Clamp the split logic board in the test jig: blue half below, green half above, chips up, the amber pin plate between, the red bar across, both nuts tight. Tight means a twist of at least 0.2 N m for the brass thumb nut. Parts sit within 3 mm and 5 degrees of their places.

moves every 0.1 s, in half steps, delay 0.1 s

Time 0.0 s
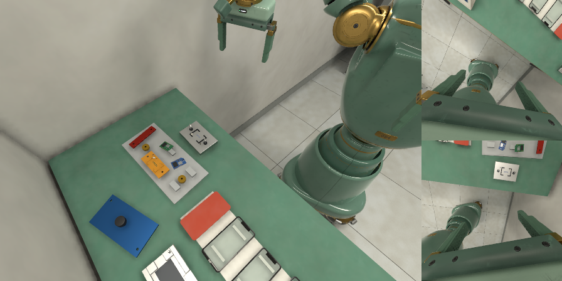C555 R517585375500600502413499550110e552528438 L595586303501600500413501550110e665536283

hold
B501500499
B503500498
R500500500 L500500500 B506500495
B510499492
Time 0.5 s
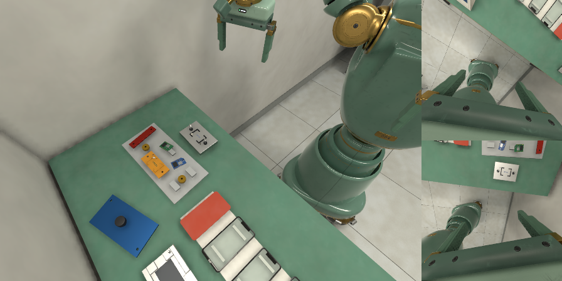C555 R517585375500600502414499550110e552528437 L593586303501600500414501551110e664536281

B513499490
B516499488
B519499486
B521498484
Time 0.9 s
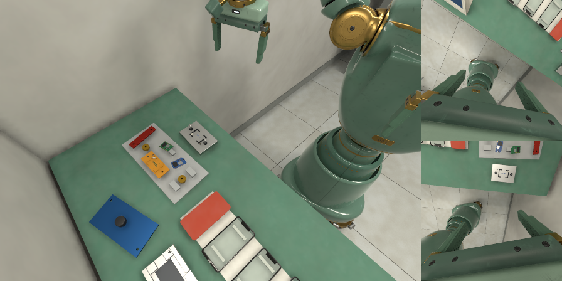C555 R513585375500600502415499553110e550528435 L587586299501600500416501554110e656536276

B523498482
B525498480
B527498479
B528498479
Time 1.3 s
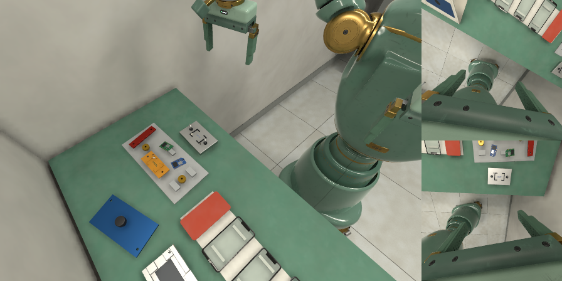C555 R506585374500600502419499558110e547528433 L576586295501600500419501559110e643536267

B529498478
B529498478
B529498478
B529497478
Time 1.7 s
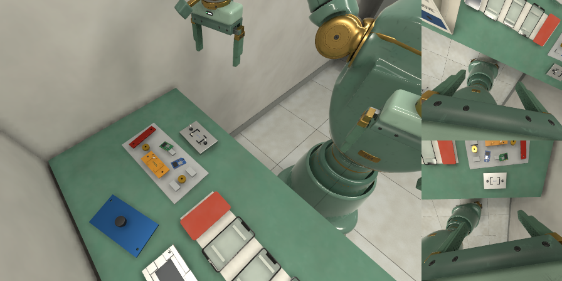C555 R498585374500600502423499563110e543528430 L562586290501600500423501564110e628536258

B528497478
B526498479
B525498480
B524498482
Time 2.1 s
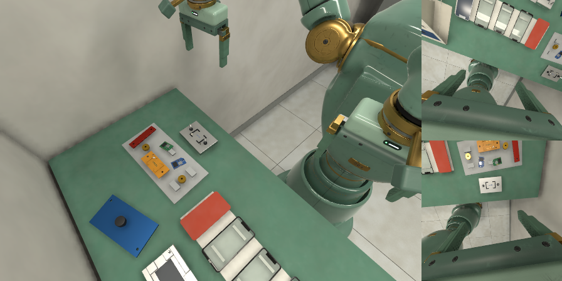C555 R491585375500600502427499568110e539528427 L550586287501600500427501569110e614536251

B522499484
B519499486
B516499488
B513499490
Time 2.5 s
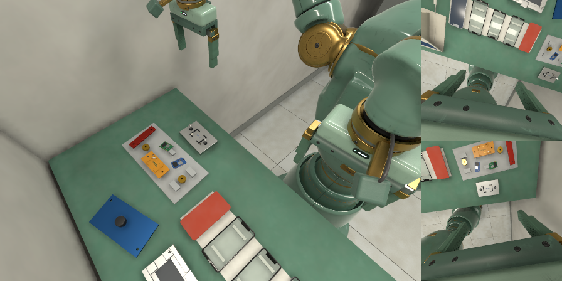C555 R486585375501600502430499571110e537528426 L541586284501600500430501572110e603536246

B510499492
B507500494
hold
hold
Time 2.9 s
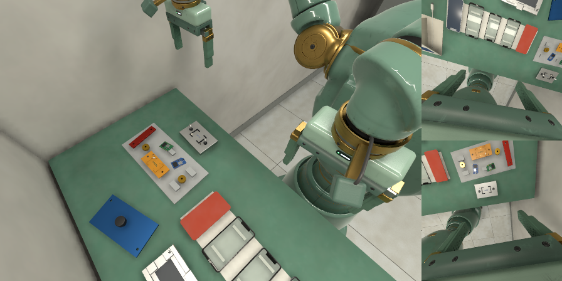C555 R484585375501600502431499573110e536528425 L537586284501600500432501573110e599536244

hold
hold
hold
hold
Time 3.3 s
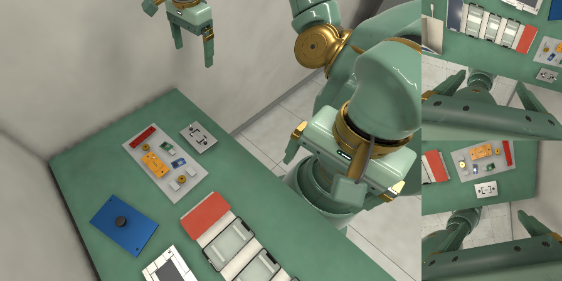C555 R484585375501600502431499572110e536528425 L537586284501600500432501573110e599536244

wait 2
R500500502
R495508508498504500500
R487520515494510500500e489528519
R476534524490514497500e480548533
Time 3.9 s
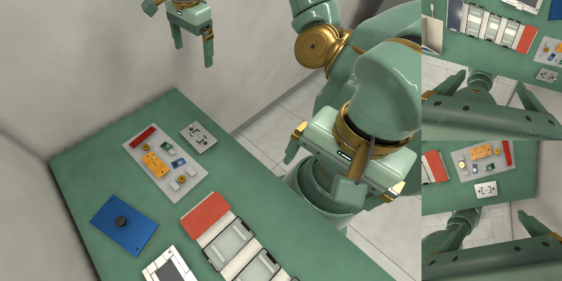C555 R484586376501600501433500574110e535531427 L538586284501600500431501573110e599536244

R468552530488518495500e471564538
R464570528488522493500e465580538
R463588517490522493500e456596533
R464604500491520491500e446606522
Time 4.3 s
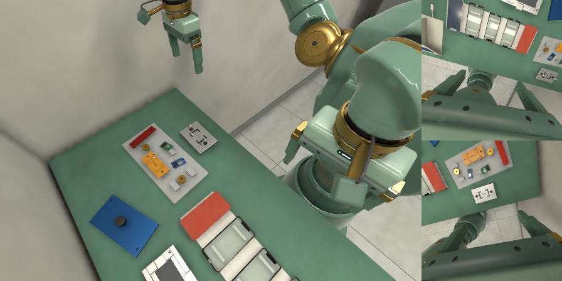C555 R477599382505600492444509582110e527548435 L538586284501600500432501573110e599536244

R465616480493516489500e437612506
R467622458497512490500e431612485
R470618434503508492500e426608465
R476608414506504496500e425598447 Le500502498
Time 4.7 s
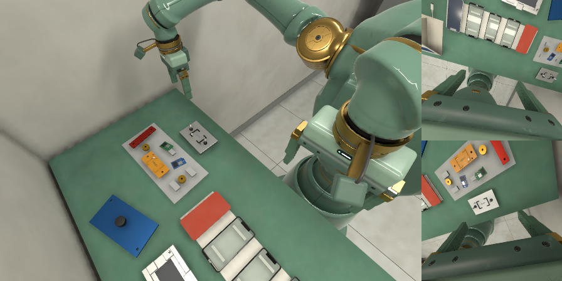C555 R469624376512598487455517587110e513571432 L538586284501600500432501573110e599536244

R481592400508498501500e428584433
R485574395510494507500e435560425
R489558399511492511500e443544420
R488536407511492513500e453530423
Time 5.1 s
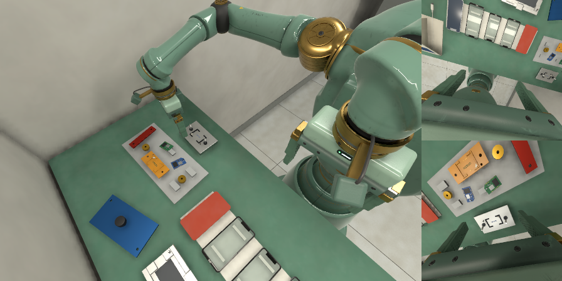C555 R465643355511599493453511587110e499586417 L537586284501600500432501573110e599536244

R491526421509492513500e464518433
R494514437507492513500e474506446
R495506458505494510500e483502461
R498502478504498506500
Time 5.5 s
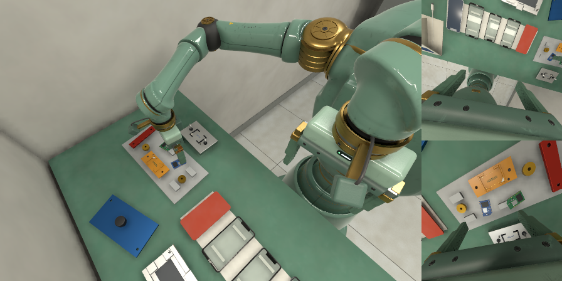C555 R463648339503600501447501585110e492588404 L537586284501600500432501573110e599536244

R501500492
hold
hold
hold
hold
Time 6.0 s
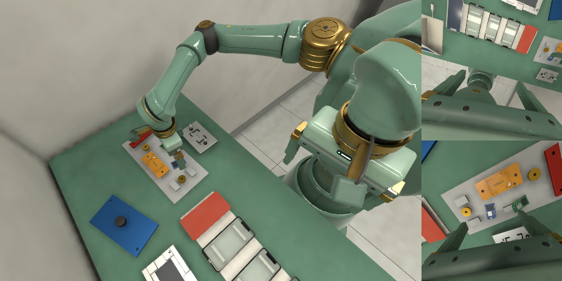C555 R463648337501600502447499585110e492588403 L538586284501600500432501573110e599536244

hold
R502498502
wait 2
R502512498500502502497
R504530498498504502500
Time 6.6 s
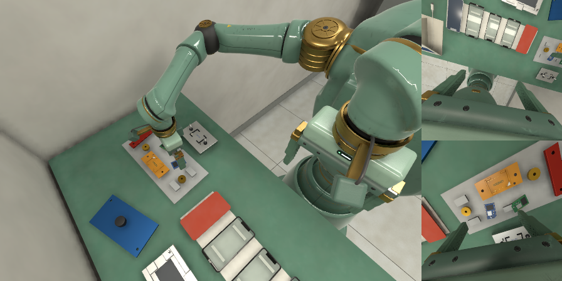C555 R463649338501600502447499585107e492589403 L538586284501600500431501573110e599536244

R508550499498506502497
R508560501500506500500
R506552500500504500497
R502534502
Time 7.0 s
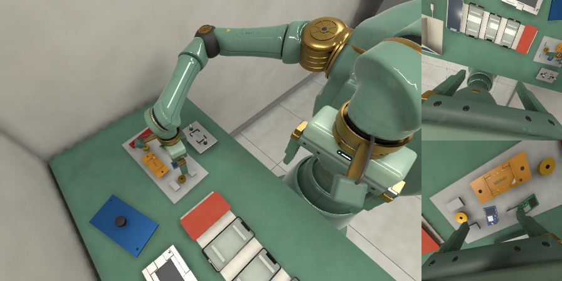C555 R464660337501600501451500587100e492592403 L538586284501600500432501573110e599536244

R500522502500500500497
R496524502504500500500
R494520498506502502497
R494518498
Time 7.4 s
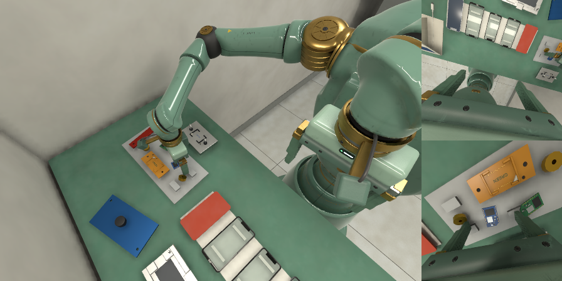C555 R464661338501600502450499587092e492593403 L538586284500600500432501573110e599536244

R496516496500502502497
hold
R496516500500500500497
hold
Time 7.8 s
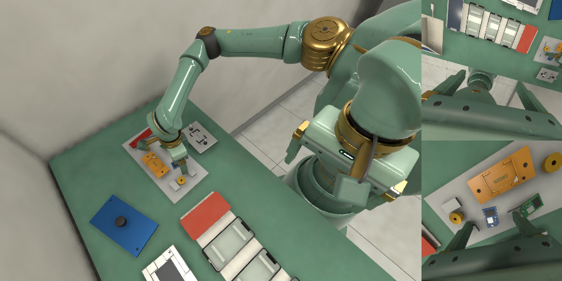C555 R464661338501600502451499587086e492593403 L538586284500600500432501573110e599536244

R498516498500500502497
hold
R496516500500500500497
hold
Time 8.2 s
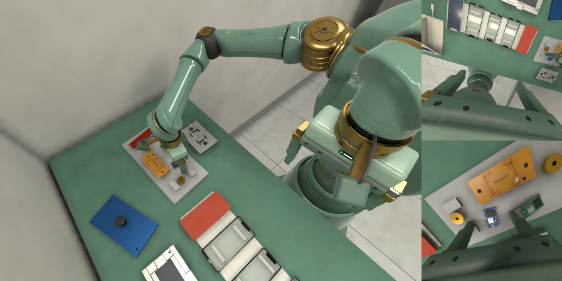C555 R464661337501600502450499587079e492593402 L538586284500600500431501573110e599536244

R498516500500500502497
hold
R496516502500500500497
hold
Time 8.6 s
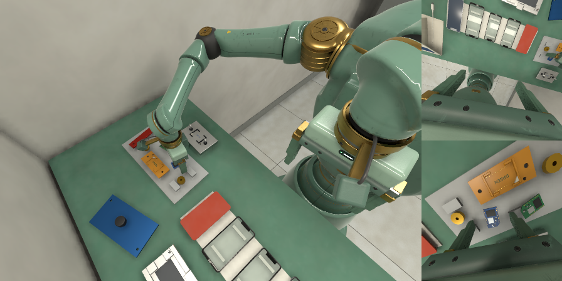C555 R464661337501600502451499587073e492593402 L538586284500600500431501573110e599536244

R498516500500500502497
hold
R496516502500500500497
hold
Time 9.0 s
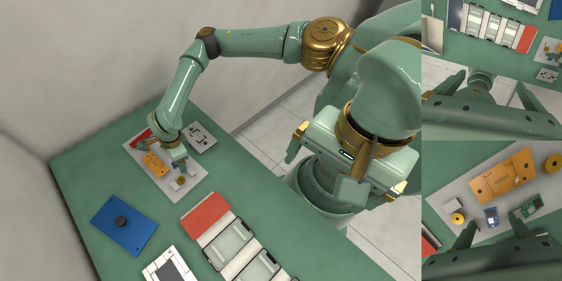C555 R464661337501600501451499587068e492593402 L538586284500600500432501573110e599536244

R498516502500500500497
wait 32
R498514502
R498504502
R498490502
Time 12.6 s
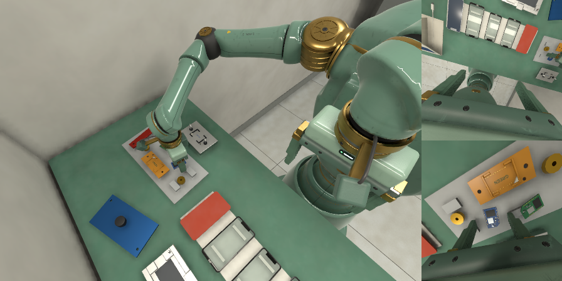C555 R464661337501600502451499587065e492593402 L538586284501600500431501573110e599536244

R498476502500500502497
R500468502
R500478500500500500497
R500492500
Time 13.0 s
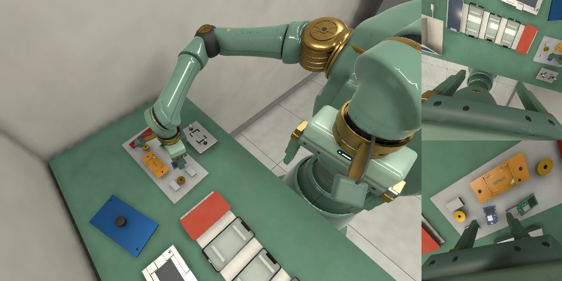C555 R464656337500600502451499587059e492591403 L538586284501600500431501573110e599536244

R502500500500500500497
hold
R502498500500500500497
hold
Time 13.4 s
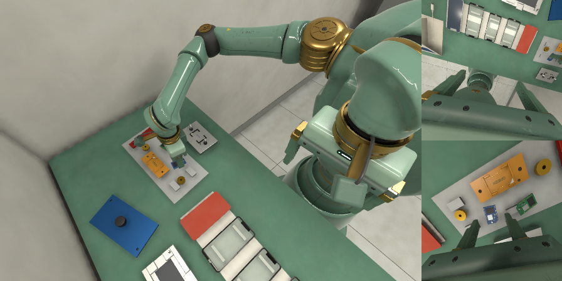C555 R464656337501600502451499587053e492591403 L538586284501600500432501573110e599536244

R500500500500500500497
hold
R502500500500500500497
hold
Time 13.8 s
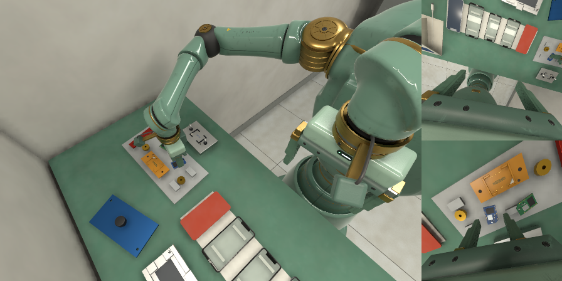C555 R464656337501600502451499587047e492591403 L538586284501600500432501573110e599536244

R500500500500500500497
hold
R502500500500500500497
hold
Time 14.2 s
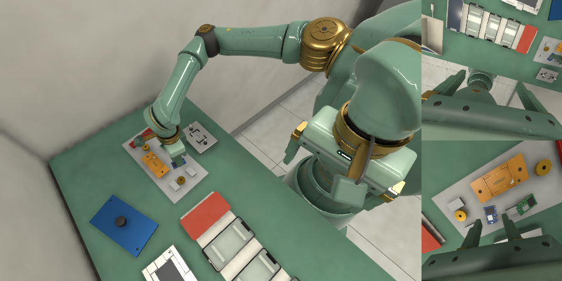C555 R464657337501600502451499587041e492591403 L538586284501600500432501573110e599536244

R500498500500500500497
hold
R500500500500500500497
hold
